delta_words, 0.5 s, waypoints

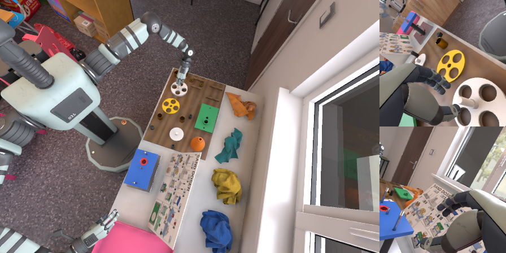R -255 823 -97, 27 76 60, 82 -51 27, 50, tips 13 8 105, 20 71 105, 5 71 105, -8 34 55. L 27 975 689, -1 100 2, 31 -2 95, 28, tips 13 -19 104, 20 -60 105, 5 -60 105, -8 -34 56. Base. Camera 1829, 9 93 35, 100 -10 0

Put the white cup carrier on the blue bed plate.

R right 0 tipaway 0 open 1t500500500i500500500m500500500r500500500 L right 1 down 44 away 1 tipnear 1 ccw 1 close 1t500500500i500501500m500501500r500499499 B500500500
